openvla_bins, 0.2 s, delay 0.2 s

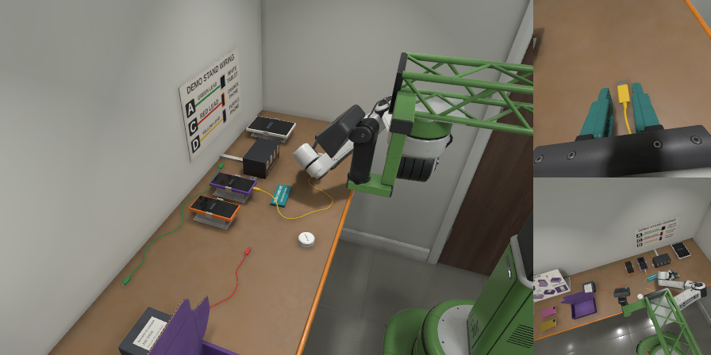R 211 -77 1549, 32 0 95, 92 22 -31, 28. Base. Camera 1740, -1 -79 -61

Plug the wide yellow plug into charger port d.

129 130 132 128 128 128 76 128 128 128
